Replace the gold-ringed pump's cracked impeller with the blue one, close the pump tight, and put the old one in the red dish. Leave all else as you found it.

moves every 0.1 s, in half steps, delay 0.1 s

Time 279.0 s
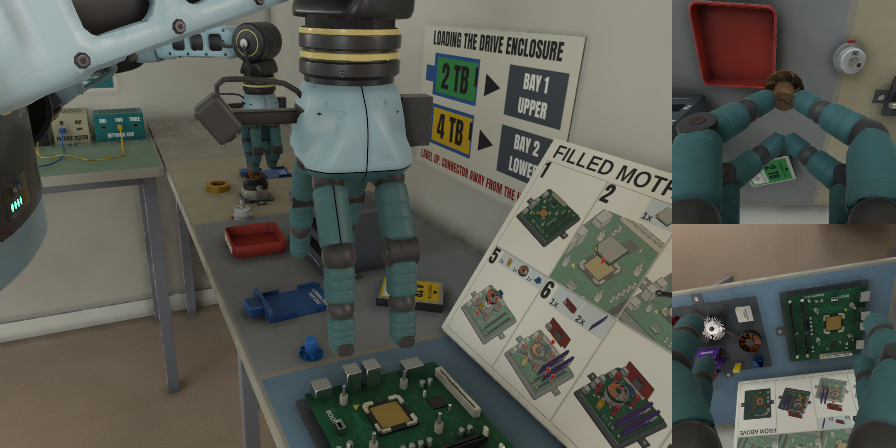C522 R504543335500600500476500597111t519434631i519566631m481566631r481434631e444511292 L468571501500600501461499592010t519513630i519487631m481495628r481506628e395520527

L505500420
L501500454
L499500480
hold
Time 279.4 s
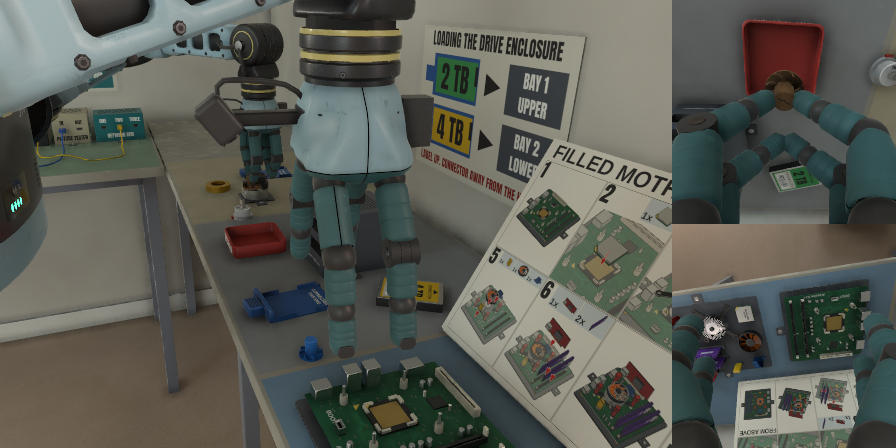C522 R504543335500600500476500597111t519434631i519566631m481566631r481434631e444511292 L470571488500600501461499592010t519513630i519487631m481495628r481506628e402516525

hold
hold
L490524497
L484550495
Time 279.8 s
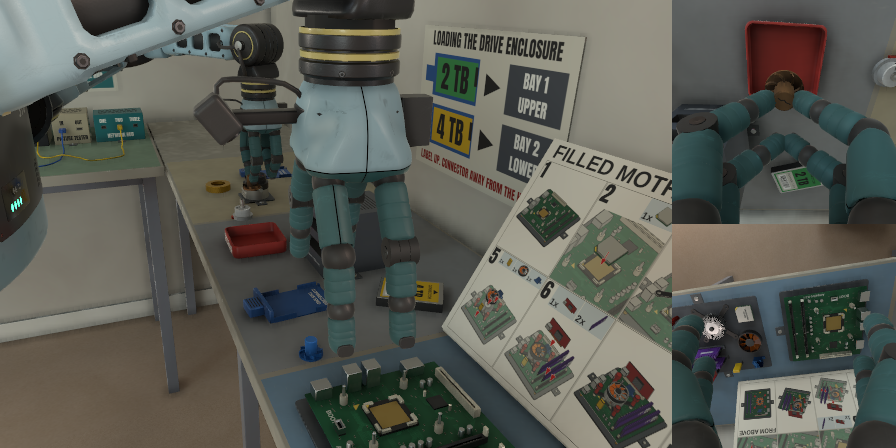C522 R504543335500600500476500597111t519434631i519566631m481566631r481434631e444511292 L470571488500600500461500592010t519513630i519487631m481495628r481506628e403516524

L484578495
L490592497
L496600500
L498598500
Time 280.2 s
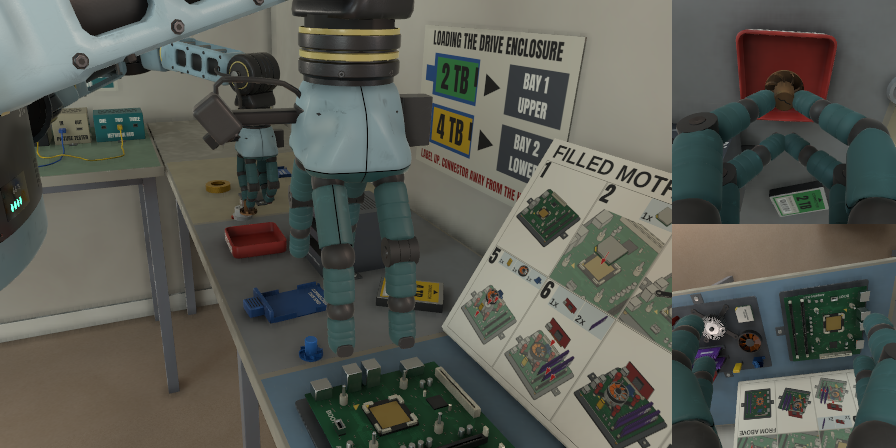C522 R503543335500600500476500597111t519434631i519566631m481566631r481434631e444511292 L468582487500600500461500592010t519513630i519487631m481495628r481506628e402520526

L498580500
L496558500e510514499
L496532500e506504498
hold
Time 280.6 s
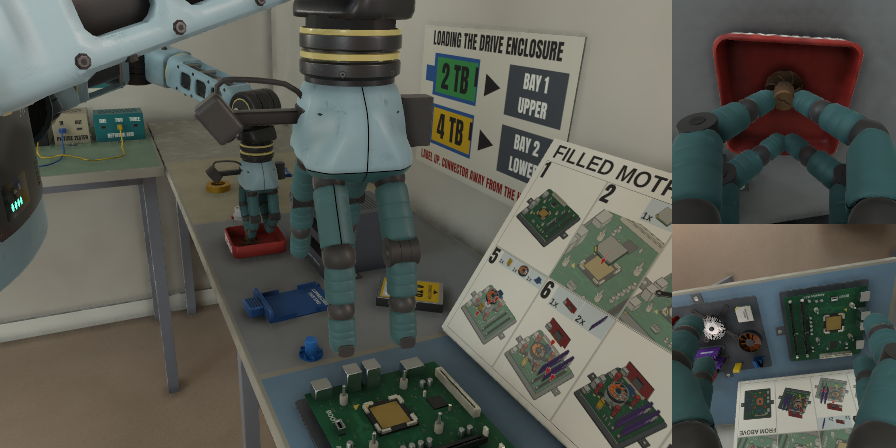C522 R504543335500600500476500597111t519434631i519566631m481566631r481434631e444511292 L468597487499600500461500592010t519513630i519487631m481495628r481506628e404525526

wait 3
Lt500494498i500510496m500506497r500494497
Lt500501500i500499500m500501500r500501500
Lt500502500i500498500m500498500r500502500
L498496500t500504500i500496500m500496500r500504500
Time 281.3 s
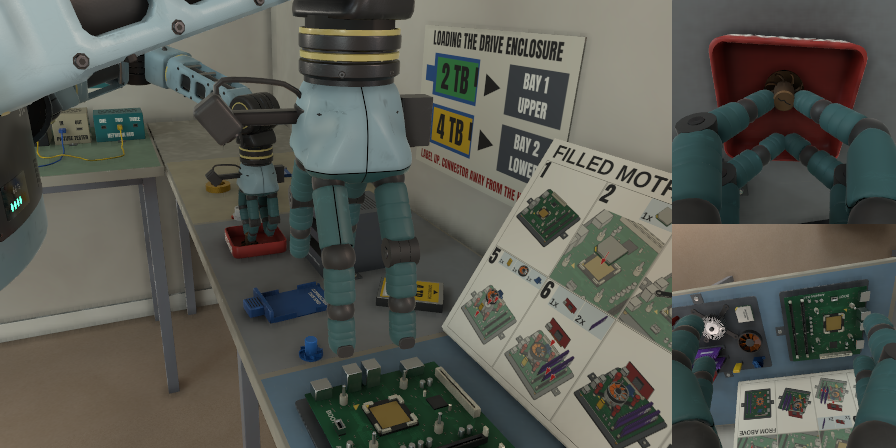C522 R504543335500600500476500597111t519434631i519566631m481566631r481434631e444511292 L468599487500600500461500592013t519514631i519485631m481495629r481508629e405524526

L498468500t500507500i500493500m500489501r500508501
L500438498t500507501m500488502r500510502
L503428490500504500500t500503500i500496500m500489502r500509502
L506436476500508500500r500506501
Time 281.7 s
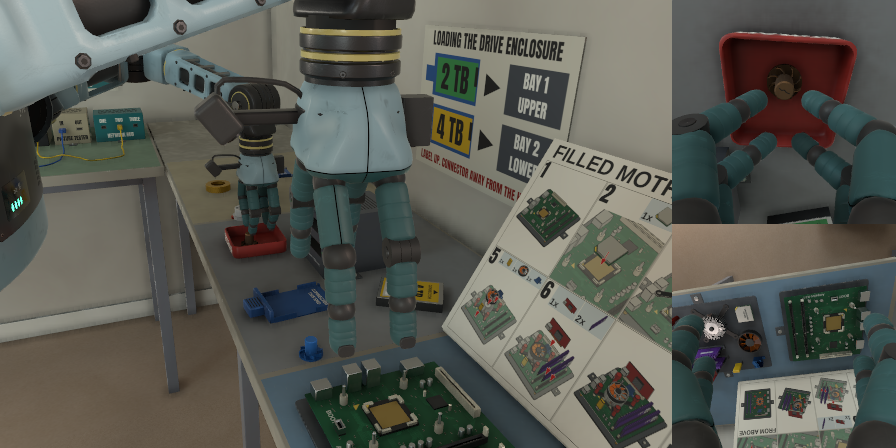C522 R504543335500600500476500597111t519434631i519566631m481566631r481434631e444511292 L468593487500600500461500592026t519521631i519479631m481485630r481516630e404523526

L518460445500516500500m500496501r500504501
L532480414500522500500e571472461
L540494388500530500500
L544498377500532500500m500499500
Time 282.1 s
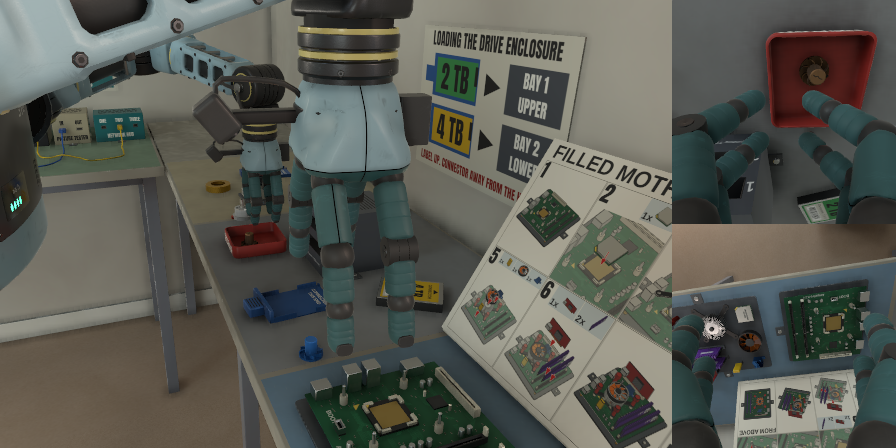C522 R503543335500600500476500597111t519434631i519566631m481566631r481434631e444511292 L472586476500600500471500596026t519521631i519479631m481480631r481520631e409519523

L545498371498534500500
L543498369498534500500
L543500369498536500500
L545500369498536498500
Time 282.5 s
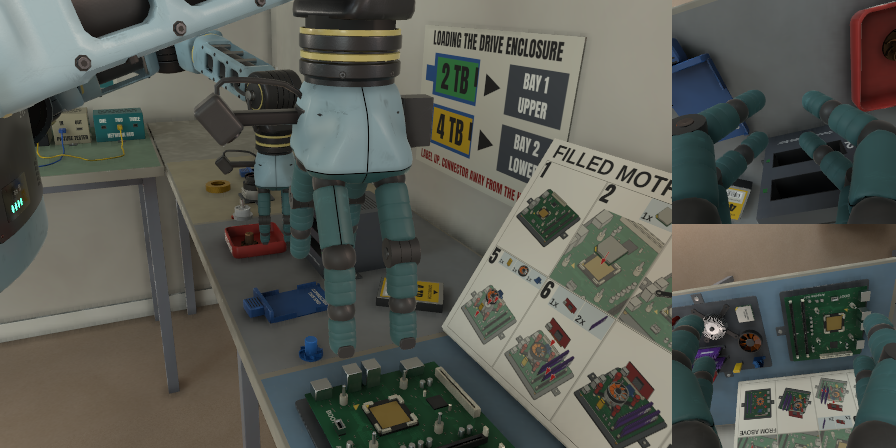C522 R504543335500600500476500597111t519434631i519566631m481566631r481434631e444511292 L480586454499600501491499600026t519521631i519479631m481479631r481520631e426517510

L543500369498536498500
L543500371498534498500
L543500371498534498500
L543500371498534498500
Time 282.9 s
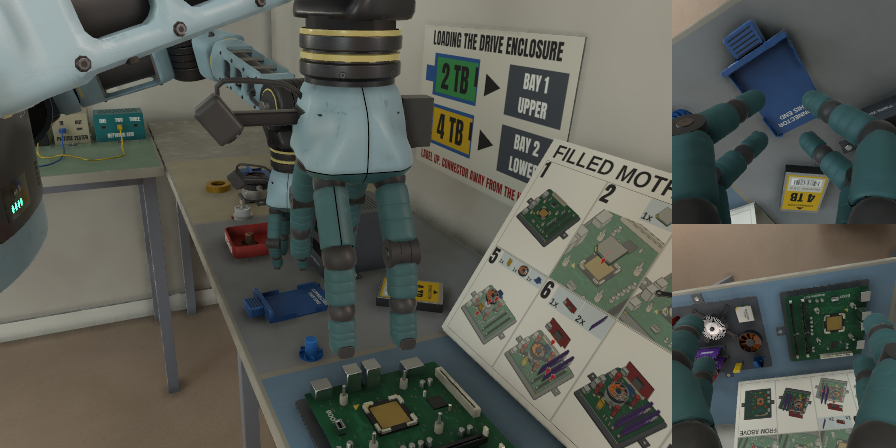C522 R504543335500600500476500597111t519434631i519566631m481566631r481434631e444511292 L487586434499600501509499600026t519521631i519479631m481479631r481521631e440518493

L543500371498536498500
L541502374498534498500
L536516386498532498500
L531530404498526498500
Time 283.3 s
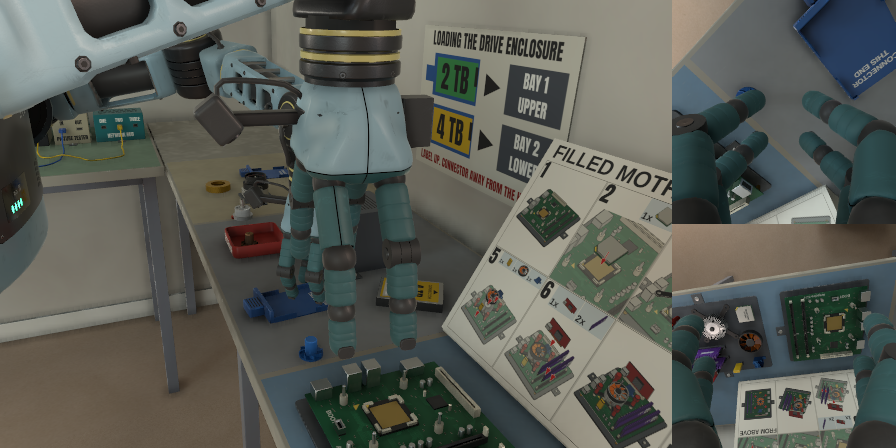C522 R504543335500600500476500597111t519434631i519566631m481566631r481434631e444511292 L496586409499600501532500595026t519521631i519479631m481479631r481521631e448521471

L518528439498518496500
L508516470
hold
hold
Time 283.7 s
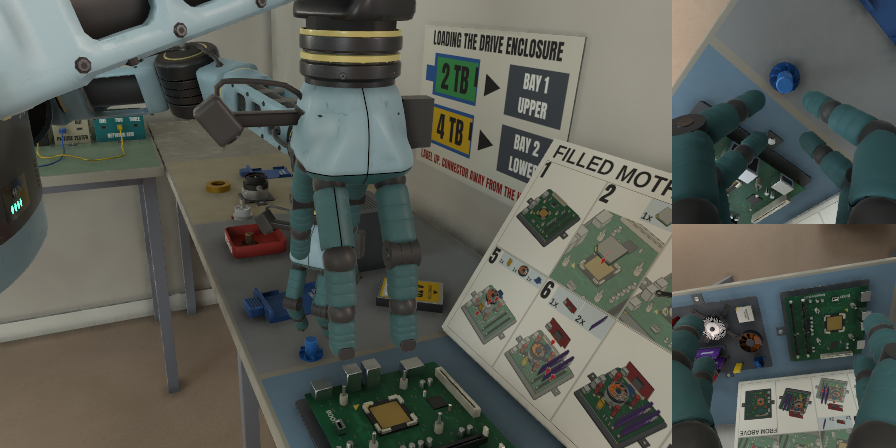C522 R504543334500600500476500597111t519434631i519566631m481566631r481434631e444511292 L499590399500600500541500591026t519521631i519479631m481479631r481521631e449526457

hold
hold
hold
hold
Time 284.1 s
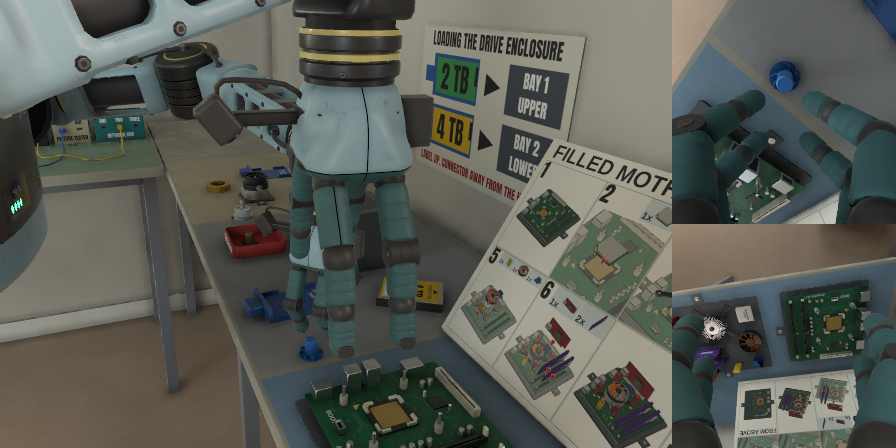C522 R504543335500600500476500597111t519434631i519566631m481566631r481434631e444511292 L499590399500600500542500591026t519521631i519479631m481479631r481521631e449526457

L498500504
hold
L498500504
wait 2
L498516502
